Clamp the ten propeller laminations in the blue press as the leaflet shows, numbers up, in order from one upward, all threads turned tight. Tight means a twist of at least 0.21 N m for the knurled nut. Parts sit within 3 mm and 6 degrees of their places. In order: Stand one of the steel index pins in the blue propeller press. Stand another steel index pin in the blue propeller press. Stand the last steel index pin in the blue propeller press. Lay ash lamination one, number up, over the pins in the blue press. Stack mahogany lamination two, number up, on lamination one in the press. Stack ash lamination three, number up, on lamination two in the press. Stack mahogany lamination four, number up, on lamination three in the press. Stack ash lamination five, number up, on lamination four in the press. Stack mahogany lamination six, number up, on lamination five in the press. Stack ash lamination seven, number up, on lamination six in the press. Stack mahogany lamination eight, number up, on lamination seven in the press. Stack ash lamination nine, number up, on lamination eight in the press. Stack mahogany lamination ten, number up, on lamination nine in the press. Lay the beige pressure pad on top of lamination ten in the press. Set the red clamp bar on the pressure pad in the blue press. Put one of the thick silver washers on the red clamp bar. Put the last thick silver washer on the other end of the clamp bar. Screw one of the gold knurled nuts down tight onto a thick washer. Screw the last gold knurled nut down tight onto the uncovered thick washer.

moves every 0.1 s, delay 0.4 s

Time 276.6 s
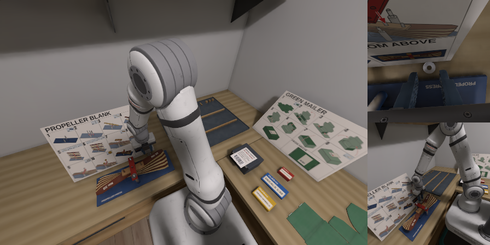C545 R453658349498600505589500545031e494523309

hold
hold
R500501500
R500503500
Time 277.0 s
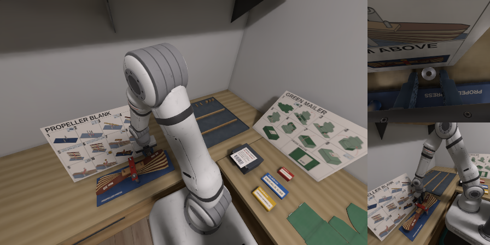C545 R453661349498600505589500545031e491525310

R500504500
R500505500
R501505500
R501505500
R500503501
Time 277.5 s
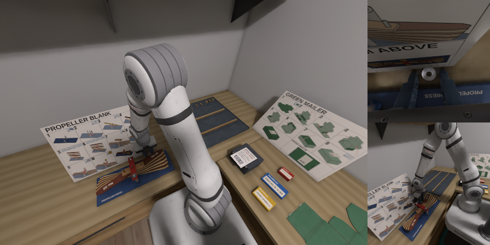C545 R453662349498600505589500545031e491525311

R500502500
R500500500
hold
hold
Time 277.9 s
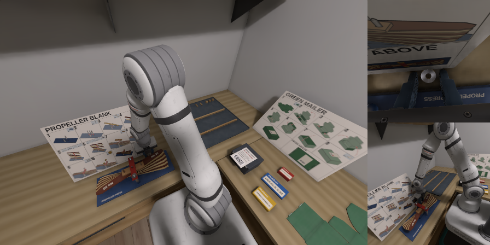C545 R453663349498600505589500545031e490526312

hold
hold
hold
R500500500500500500469
hold
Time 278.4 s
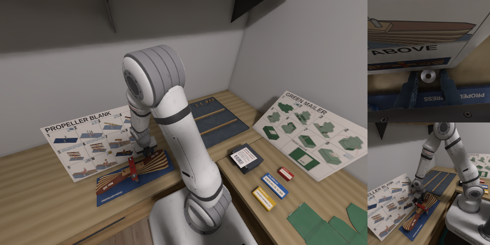C545 R453663349498600505589500545031e490526312

hold
hold
hold
hold
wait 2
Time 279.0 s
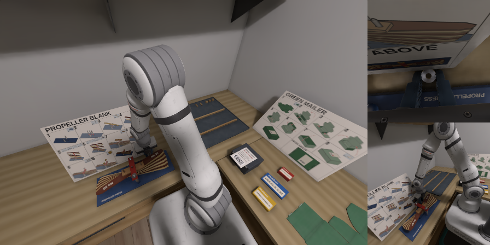C545 R453663349498600505589500545019e490526312

R500497500
R500494500
R500492500
R500493500
R500495500
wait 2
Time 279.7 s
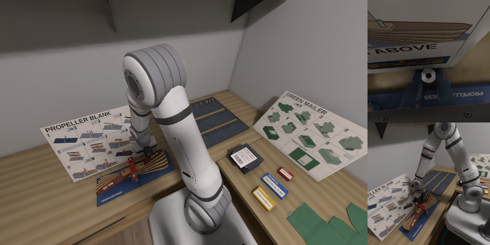C545 R453661349498600505589500545019e491525311

hold
R500492500
R500483500
R500475499
R501472499
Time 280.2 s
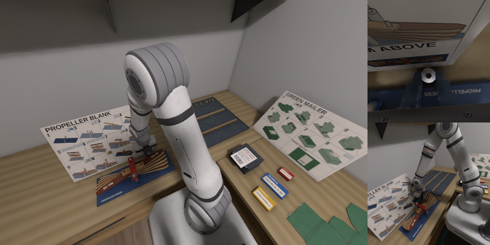C545 R453660349498600505589500545019e492524310

R501471499
R501471498
R499471497
R497471495
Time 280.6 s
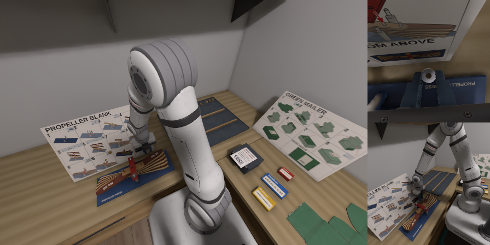C545 R453652349498600505589500545019e497521305

R494473492
R491477488
R487483483
R484489480
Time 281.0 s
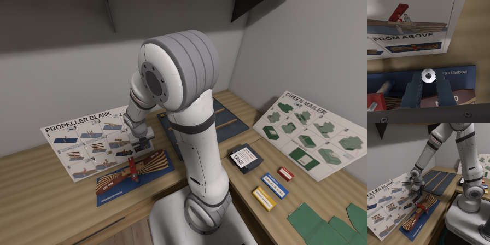C545 R453640347498600505589500545019e504518298

R482495478
R481499478
R481501478499500501500
R482502479
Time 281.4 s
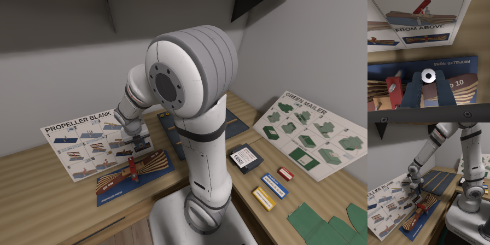C545 R448633341498600505589500545019e507516293

R485505482
R489508487
R494507493
hold
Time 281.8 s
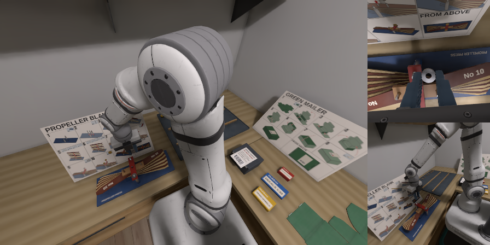C545 R440633333497600505589500545019e505517292

hold
hold
R500501500
R500503500
